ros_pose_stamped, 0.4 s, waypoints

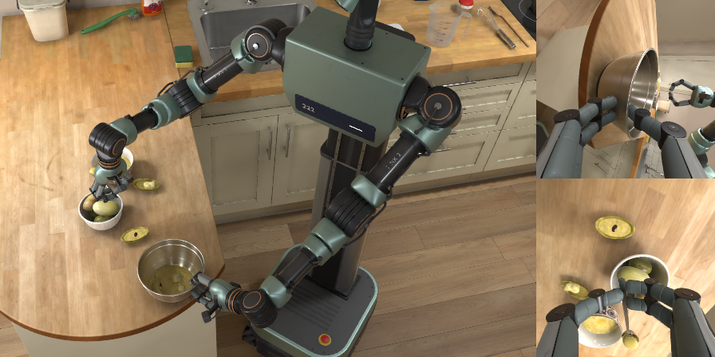R 477 -481 131, -1 -12 -99, 92 -38 4, 2, tips 0 -12 130, 12 7 130, -12 8 130. L 573 -133 91, -11 -87 -48, -6 -47 88, 12, tips 0 8 145, 12 -20 146, -12 -21 147. Camera 1249 416 1495, -58 -31 -75, -52 86 5
right_pose: {position: {x: 0.4774, y: -0.4813, z: 0.1305}, orientation: {x: 0.830, y: 0.555, z: -0.036, w: 0.047}}
right_gripper: {position: 0.0019}
right_thumb: {thumb_x: 0.0000, thumb_y: -0.0115, thumb_z: 0.1301}
right_index: {index_x: 0.0115, index_y: 0.0075, index_z: 0.1301}
right_middle: {middle_x: -0.0115, middle_y: 0.0076, middle_z: 0.1304}
left_pose: {position: {x: 0.5732, y: -0.1335, z: 0.0906}, orientation: {x: 0.857, y: -0.056, z: -0.034, w: 0.510}}
left_gripper: {position: 0.0117}
left_thumb: {thumb_x: 0.0000, thumb_y: 0.0082, thumb_z: 0.1451}
left_index: {index_x: 0.0115, index_y: -0.0200, index_z: 0.1459}
left_middle: {middle_x: -0.0115, middle_y: -0.0212, middle_z: 0.1466}

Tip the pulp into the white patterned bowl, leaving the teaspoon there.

right_pose: {position: {x: 0.4157, y: -0.4999, z: 0.1092}, orientation: {x: 0.866, y: 0.496, z: -0.071, w: 0.008}}
right_gripper: {position: 0.0000}
right_thumb: {thumb_x: 0.0000, thumb_y: -0.0083, thumb_z: 0.1273}
right_index: {index_x: 0.0115, index_y: 0.0064, index_z: 0.1297}
right_middle: {middle_x: -0.0115, middle_y: 0.0052, middle_z: 0.1291}
left_pose: {position: {x: 0.5728, y: -0.1337, z: 0.0906}, orientation: {x: 0.856, y: -0.056, z: -0.034, w: 0.513}}
left_gripper: {position: 0.0000}
left_thumb: {thumb_x: 0.0000, thumb_y: 0.0028, thumb_z: 0.1426}
left_index: {index_x: 0.0115, index_y: -0.0182, index_z: 0.1457}
left_middle: {middle_x: -0.0115, middle_y: -0.0185, middle_z: 0.1460}
